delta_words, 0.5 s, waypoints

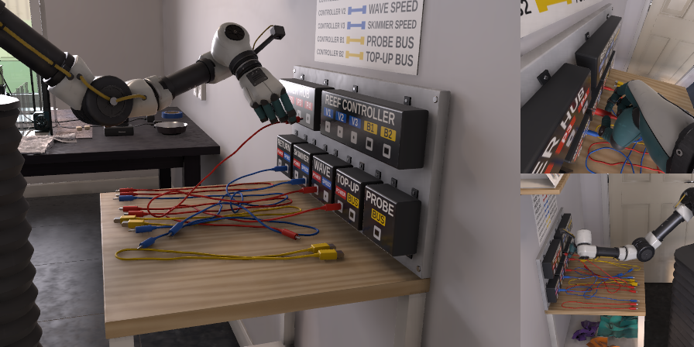R 65 188 1099, 47 88 12, 25 0 -97, 1, tips 18 34 106, 20 56 108, 6 45 63, -11 43 56, -22 42 51. Base. Camera 373, 0 26 97, 100 -1 0

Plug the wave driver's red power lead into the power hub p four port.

R right 15 up 2 away 4 cw 1 close 1t501504497i501492495m500499501r500500500l500500500 B500500500
